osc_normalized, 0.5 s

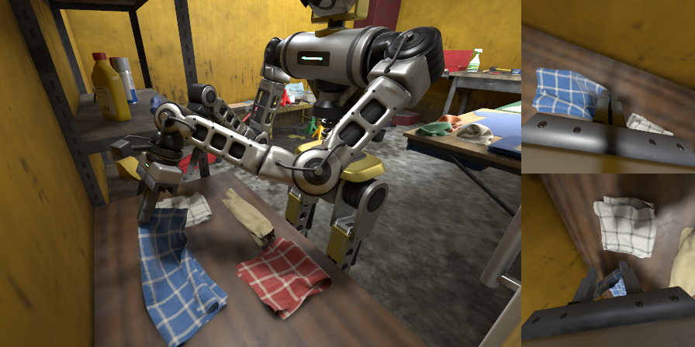R 453 -121 972, 48 21 -85, -87 2 -49, 41. L 575 33 960, 48 7 -87, 13 -99 -1, 3. Base. Camera 579 518 1269, -45 -76 -46, -85 52 -2

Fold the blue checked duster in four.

[0.000, 0.000, 0.000, 0.000, 0.000, 0.000, 0.26, -0.040, 0.141, 0.153, -0.006, -0.048, 0.043, 0.98, 0.000, 0.000, 0.000]
